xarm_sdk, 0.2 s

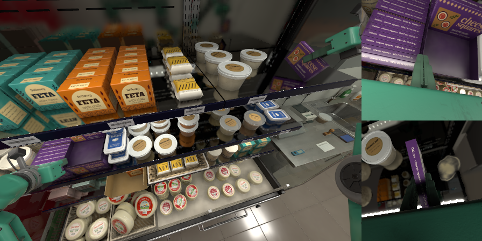R 622 -599 951, 68 0 -74, 0 -100 0, 18. L 587 370 677, 72 0 -69, 0 -100 0, 0. Base. Camera 277 -20 1136, 65 -17 -74, -25 -97 0
right.set_servo_cartesian([622.0, -598.5, 951.0, 179.9, -42.5, -0.1])
right.set_gripper_position(145)
left.set_servo_cartesian([586.6, 370.4, 676.6, 179.9, -46.1, 0.1])
left.set_gripper_position(0)
base.move(0.0, 0.0, 0.0)

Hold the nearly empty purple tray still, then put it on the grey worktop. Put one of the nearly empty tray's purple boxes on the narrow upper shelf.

right.set_servo_cartesian([629.4, -598.3, 942.9, 180.2, -39.8, -0.3])
right.set_gripper_position(128)
left.set_servo_cartesian([586.6, 370.4, 676.9, 179.8, -46.1, 0.2])
base.move(0.0, 0.1, 0.0)
